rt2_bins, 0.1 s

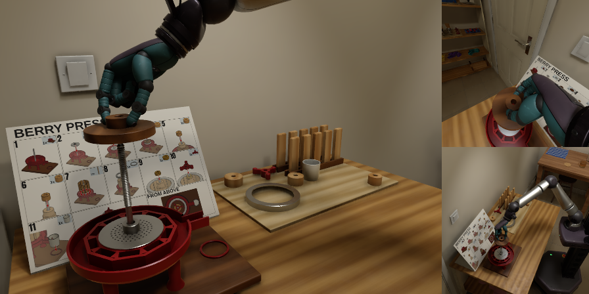R 620 278 313, -17 47 -87, 94 34 0, 20, tips 15 21 124, 15 68 125, 7 45 63, -10 43 56, -22 42 51. Base. Camera 187 526 402, 64 -71 -29, -75 -66 -3

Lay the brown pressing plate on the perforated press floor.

0 128 128 124 128 128 128 242 128 128 128 128 128 128 128 128 128 128 128 128 128 128 128 128 128 128
